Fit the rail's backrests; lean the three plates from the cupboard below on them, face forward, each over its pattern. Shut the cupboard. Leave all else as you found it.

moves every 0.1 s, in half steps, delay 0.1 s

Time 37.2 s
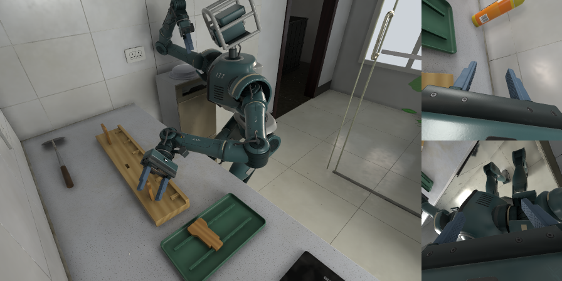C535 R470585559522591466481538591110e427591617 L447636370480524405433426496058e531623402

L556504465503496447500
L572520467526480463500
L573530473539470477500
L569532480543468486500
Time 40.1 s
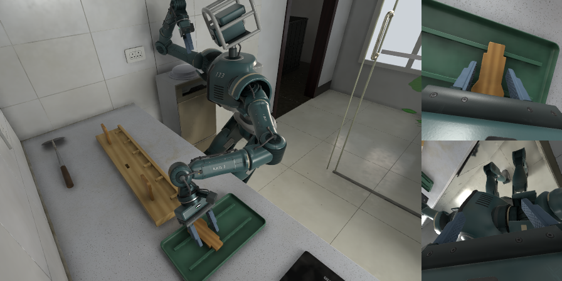C535 R470585559522591466481538591110e427590617 L490668355534587464428500430058e542620401

L500500500500500500460
L500500500500500500460
L500500500500500500460
L498500500500500500460
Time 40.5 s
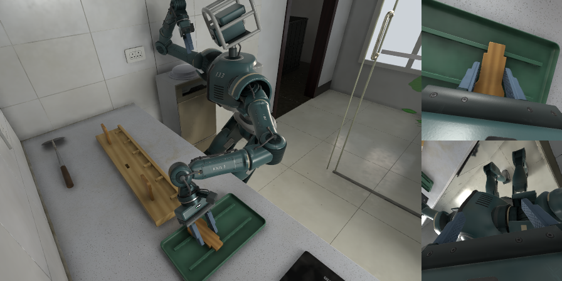C535 R470585559522591466481538591110e427590617 L490668355534587464428500430042e542620401

L500500500500500500490
L500500500500500500490
L500500500500500500490
hold
L500494500
L500472500
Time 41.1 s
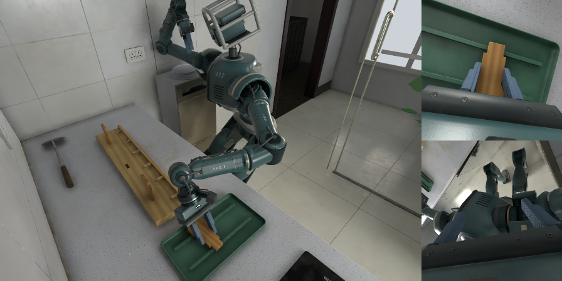C535 R470585559522591466481538591110e427590617 L490668355534587465428500430041e542620401

L500448500
L500438500
L502442500
L502464500
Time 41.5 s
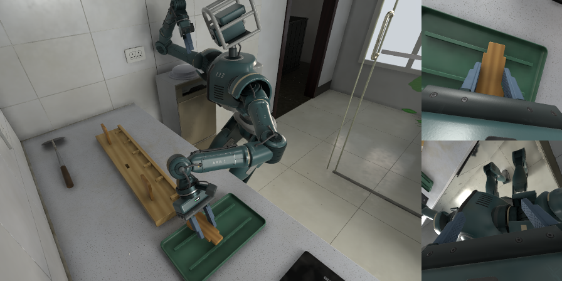C535 R470585559522591466481538591110e427590617 L490659355534587465428500430041e542618401

hold
hold
hold
L479498517497492512500
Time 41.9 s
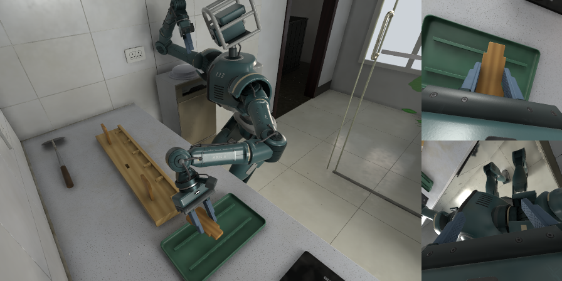C535 R470585559522591466481538591110e427590617 L490655355534587465428500430041e541617401

L456494536496482526500
L434488556495474538500
L418484572495466546500
L413482583494460550500e490500499
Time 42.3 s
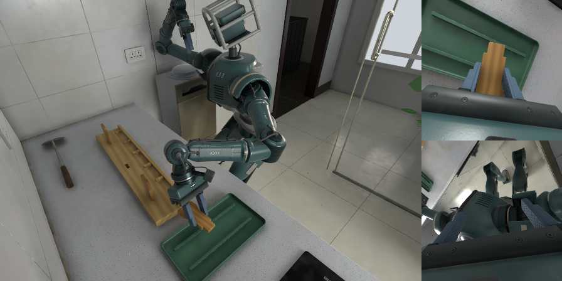C535 R470585559522591466481538591110e427590617 L482653362523591465438486423041e541618401

L416480586496458550500e490500499
L421478591497458553500e485508500
L425480592499458551500
L427480593500460549500
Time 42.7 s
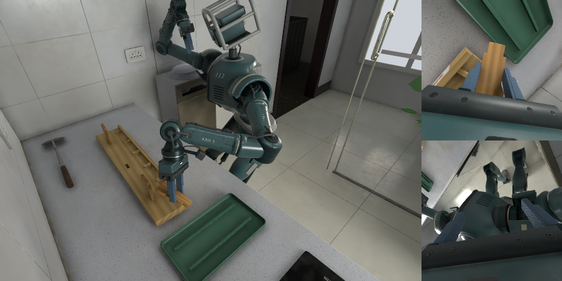C535 R470585559522591466481538591110e427591617 L464649381498593464474465410041e537619401

L428480595500460549500
L428484595500462549500
L427488593500464549500
L424494590500466549500
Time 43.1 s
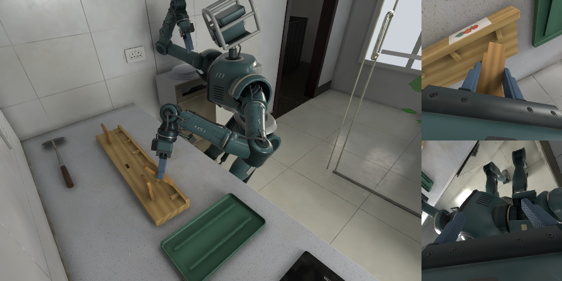C535 R470585559522591466481538591110e427591617 L448645401475588459515462409041e529623402

L420498587500470549500
L415502584499476551500
L412506579499480553500
L411512576501484554500e438542540
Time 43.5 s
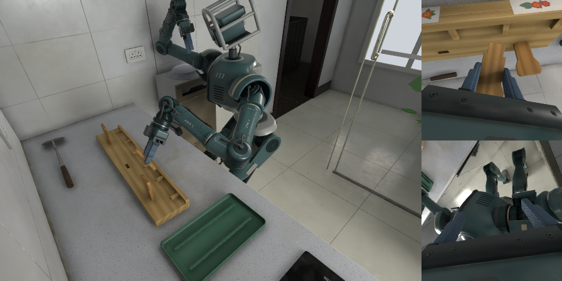C535 R470585559522591466481538591110e427591617 L431644421454574451547473416041e514631407

L414512569502490550500e447538540
L428510556502494542500e458534537
L447508540500496531500e470526530
L472504520500498516500
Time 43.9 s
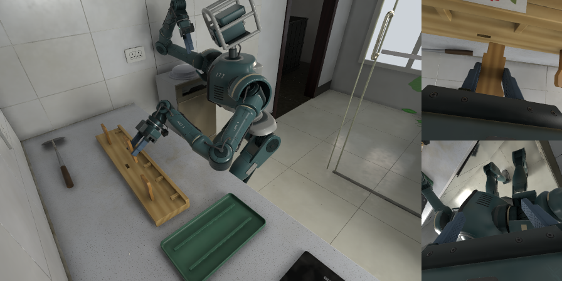C535 R470585559522591466481538591110e427591617 L413646436435554447560494421041e501639416

hold
hold
hold
L500500500
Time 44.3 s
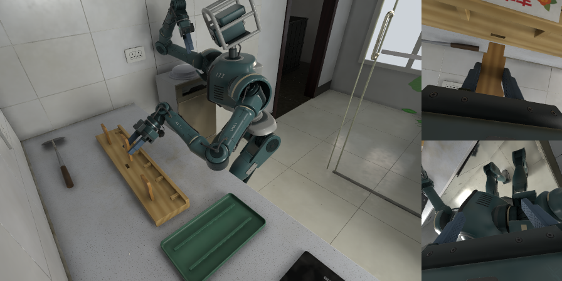C535 R470585559522591466481538591110e427591617 L409647439432549446561499421041e499641418

hold
L493506494500502500500
L480514481501504502500
L479520478
L487524486
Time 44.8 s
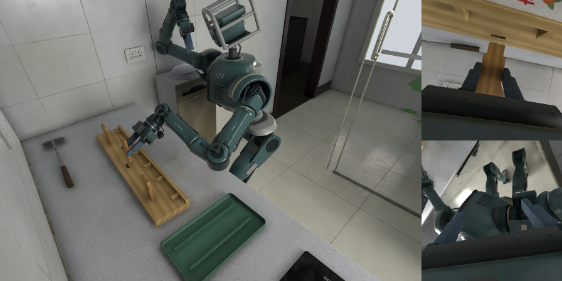C535 R470585559522591466481538591110e427591617 L407648437431549447560499420041e500641418

L495522497
L498516500
L500516500
L500522500
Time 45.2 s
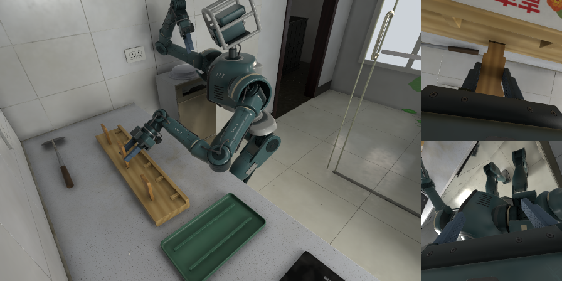C535 R470585559522591466481538591110e427591617 L405653435430549448560500420041e501643418

L500524500
hold
hold
hold
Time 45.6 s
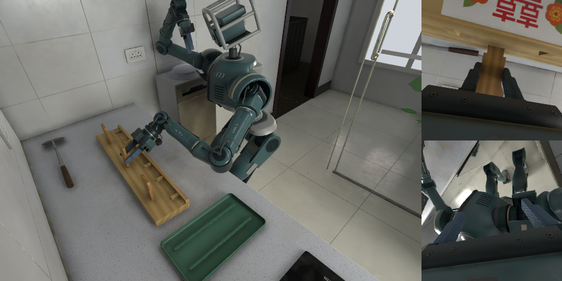C535 R471585559522591466481538591110e427591617 L406655435429547447560500420041e502644418

L500526498
L500538498
L500546498
L500546498
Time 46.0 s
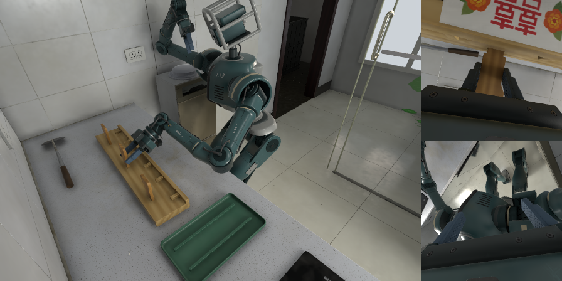C535 R471585559522591466481538591110e427591617 L406656435429547447560500420041e503645419

L500538498
L500534498
L500526498
L500516498e497494497
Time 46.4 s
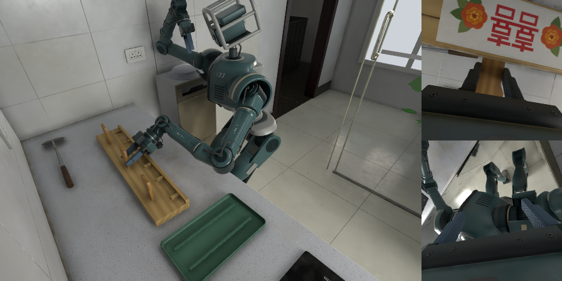C535 R471585560522591466481538590110e427591617 L406658435429546447560500420041e503646419

L500506498
L500498498
L500496498
hold
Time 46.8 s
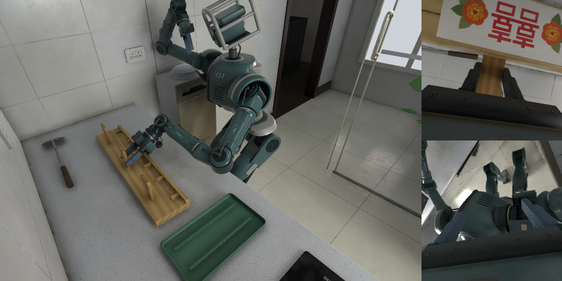C535 R470585559522591466481538591110e427591617 L405658435430548448560500420041e503645418

hold
R495496472499502504500 L500498500500500500529
R484494440496506509500 L500500500
R462500414489512512500e490486467
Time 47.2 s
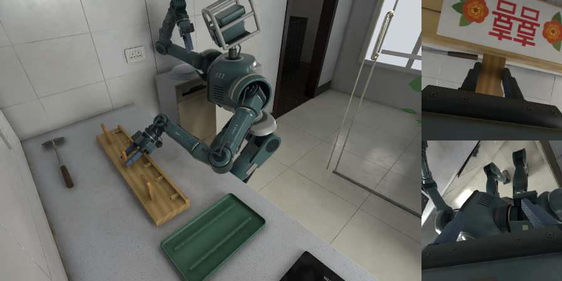C535 R470585557521592466481538591110e426590615 L405658435430549448560500420046e503645418

R439512400480520514500e495496486 L501500502
R421530406473528516500e497518505 L515488512
R414542416471530517500e495536513 L531478524499502498500
R429536430475524516500 L543468534493508494500
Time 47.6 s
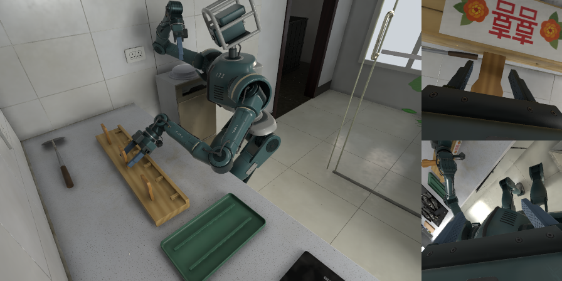C535 R458588537506588453490548587110e425589611 L407657436430549448560500420070e503645418

R453524443482518516500 L548462537488516489540
R480512466 L549466535478532480500
R492504490497504505500 L546472532466546473500
R498500500 L543480527455550472500
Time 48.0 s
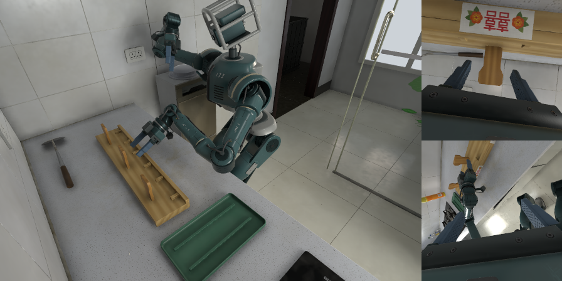C535 R447593525491581442496558581110e423593610 L417650444428550453548488413081e505641415

L540488522451550475500e533458469
L531498518448548477500e532462471
L521504516445546480500e526470480
L511508515443544481500e518478486
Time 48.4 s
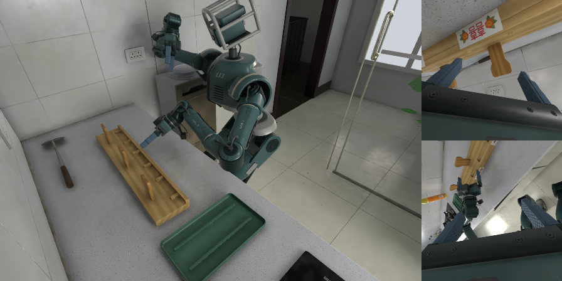C535 R447593525489581442496558581110e423593610 L425647449422550463509450414110e512633409

L502510515445540482500e506480491
L497510514454532484500
L496508509468522490500
L497504505483512496500
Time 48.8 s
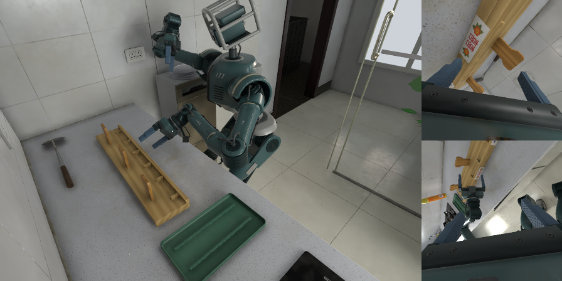C535 R447593525489581442496558581110e423593610 L426649452417547468478421442110e514628407

L498500501494504499500
L500500500
hold
L500500500500500500500
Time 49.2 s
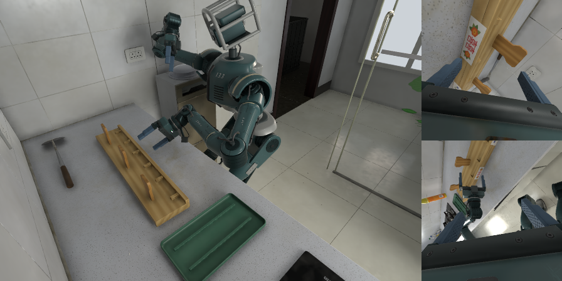C535 R447593525489581442496558581110e423593610 L426649453417546469473418450110e513628407

hold
B498501501
B491504505
B482509510
B472514516
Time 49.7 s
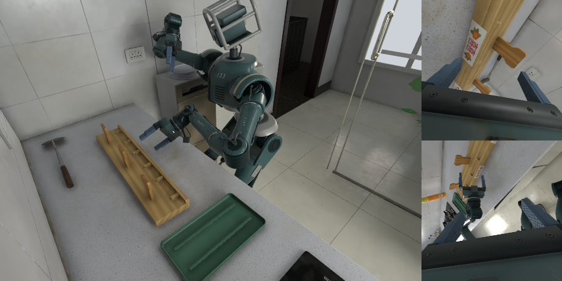C535 R449594524490581442495558581110e425593609 L429649452417546468473418450110e516628407

B464518521
B456521525
B449524528
B444527531
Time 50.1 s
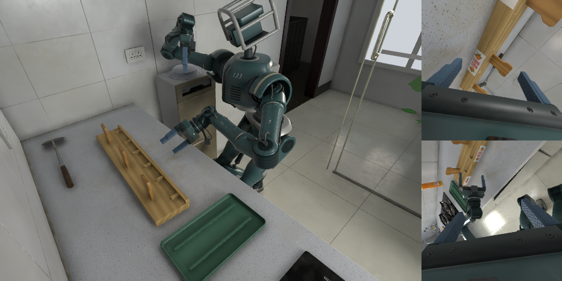C535 R469593518494581441490558581110e437593602 L453649444419546463477418448110e540628405

B442528533
B439528535
L502500501 B440528535
B441528534
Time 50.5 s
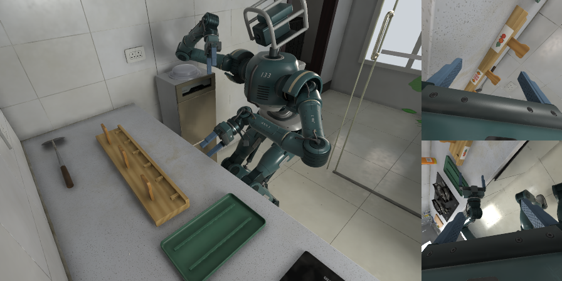C535 R500593511500581441481558579110e459593592 L492649436423546455482418446110e581628406

B443527532
B447525530
B454522526
B462518522
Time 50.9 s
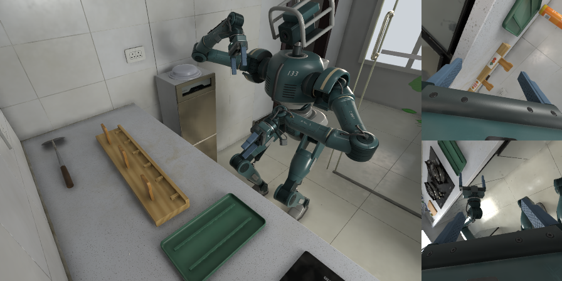C535 R529593508505581441474558577110e481593584 L528649433428546448488418445110e621628411

B469515518
B478511513
B487506507
hold
